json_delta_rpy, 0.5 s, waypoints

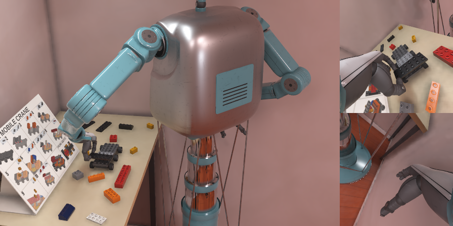R 93 -275 -11, -28 -30 -91, 87 33 -38, 96, tips 15 -12 123, 21 106 124, 4 106 125. L 221 394 55, -4 -4 -100, -70 72 0, 16, tips 18 -25 107, 19 -67 108, 7 -44 63. Base. Camera -1142 999 982, 72 -53 -45, -59 -80 -1

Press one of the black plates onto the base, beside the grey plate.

{"right": {"position": {"x": -0.1, "y": 0.0, "z": 0.0}, "thumb": {"thumb_x": 0.0, "thumb_y": 0.1, "thumb_z": 0.0}, "index": {"index_x": 0.0, "index_y": -0.1, "index_z": 0.0}}, "left": {"position": {"x": 3.0, "y": -1.4, "z": -8.1}, "rotation": {"roll": -1.2, "pitch": 1.3, "yaw": -0.4}, "grip": 0.00, "thumb": {"thumb_x": 0.9, "thumb_y": -13.9, "thumb_z": -6.1}, "index": {"index_x": 1.6, "index_y": 14.2, "index_z": -6.8}, "middle": {"middle_x": 0.0, "middle_y": -0.1, "middle_z": 0.0}}}
